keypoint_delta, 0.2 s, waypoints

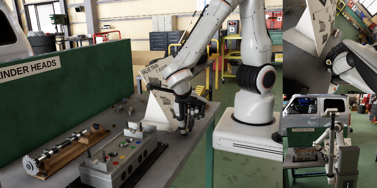R 152 444 925, 0 100 0, 48 0 87, 19, tips 21 46 177, 34 86 179, 9 87 178, -14 60 80, -31 59 72. Base. Camera 476, -2 29 96, 100 6 0

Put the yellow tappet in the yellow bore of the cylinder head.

R499499499508501513494501488t503514496i498492497m500495498r499502499l501500500 B500500500
